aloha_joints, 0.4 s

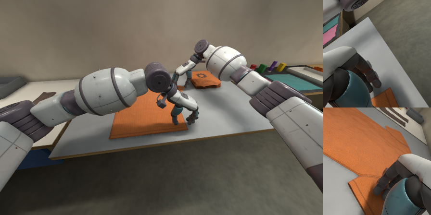R joints 111 35 -59 58 102 -89 -69, 906 -243 833, 0 0 -100, 0 100 0, 44, tips 21 26 153, 30 90 155, 6 90 154. L joints 111 25 -75 114 83 -66 -4, 581 -159 838, 0 0 -100, 0 100 0, 42, tips 21 -27 153, 30 -89 155, 6 -90 154. Torso joints 271. Base. Head -8 42. Camera 263 -12 1227, 74 -11 -67, -14 -99 0
[1.940, 0.440, -1.313, 1.989, 1.445, -1.153, -0.075, 0.36, 0.021, -0.027, 0.153, 0.030, -0.089, 0.155, 0.006, -0.090, 0.154, 1.938, 0.604, -1.034, 1.009, 1.784, -1.546, -1.209, 0.37, 0.021, 0.026, 0.153, 0.030, 0.090, 0.155, 0.006, 0.090, 0.154, 0.271, 0.000, 0.000, 0.000, -0.142, 0.733]

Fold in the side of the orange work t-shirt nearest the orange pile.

[1.927, 0.439, -1.321, 1.987, 1.431, -1.146, -0.079, 0.36, 0.021, -0.026, 0.153, 0.030, -0.089, 0.154, 0.006, -0.090, 0.154, 1.920, 0.610, -1.017, 1.006, 1.803, -1.534, -1.227, 0.37, 0.022, 0.026, 0.153, 0.030, 0.090, 0.155, 0.006, 0.091, 0.154, 0.271, 0.000, 0.000, 0.000, -0.143, 0.733]
